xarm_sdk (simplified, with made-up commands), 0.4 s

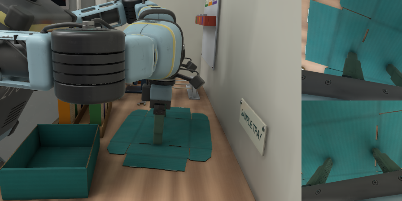R 480 -65 854, -4 0 -100, 1 -100 0, 94. L 487 84 854, 2 0 -100, 1 -100 0, 0. Base. Camera 499 -756 1124, -5 96 -27, 100 6 2
right.set_servo_cartesian([480.2, -65.3, 854.4, -180.0, 2.4, 0.8])
right.set_gripper_position(729)
left.set_servo_cartesian([486.9, 83.5, 854.2, 179.9, -1.3, 0.5])
left.set_gripper_position(0)
base.move(0.0, 0.0, 0.0)

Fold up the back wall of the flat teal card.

right.set_servo_cartesian([471.6, -77.3, 846.3, -180.3, 3.7, 3.8])
right.set_gripper_position(737)
left.set_servo_cartesian([468.0, 72.2, 845.1, 180.3, -0.2, 3.2])
left.set_gripper_position(3)
